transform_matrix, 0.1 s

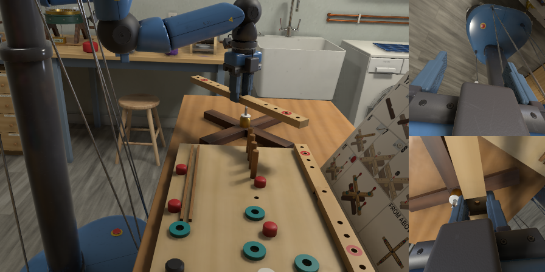R 408 -235 142, 0 0 -100, -97 -22 0, 32. L 165 205 176, 0 0 -100, 0 -100 0, 94. Base. Camera -48 -1035 438, 36 83 -42, 92 -39 3
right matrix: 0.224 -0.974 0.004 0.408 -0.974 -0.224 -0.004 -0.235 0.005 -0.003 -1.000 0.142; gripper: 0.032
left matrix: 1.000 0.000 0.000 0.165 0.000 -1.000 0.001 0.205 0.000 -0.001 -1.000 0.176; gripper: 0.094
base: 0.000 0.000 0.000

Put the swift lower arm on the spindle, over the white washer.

right matrix: 0.300 -0.954 0.004 0.430 -0.954 -0.300 -0.004 -0.203 0.005 -0.003 -1.000 0.133; gripper: 0.000
left matrix: 1.000 0.000 0.000 0.165 0.000 -1.000 0.000 0.205 0.000 0.000 -1.000 0.176
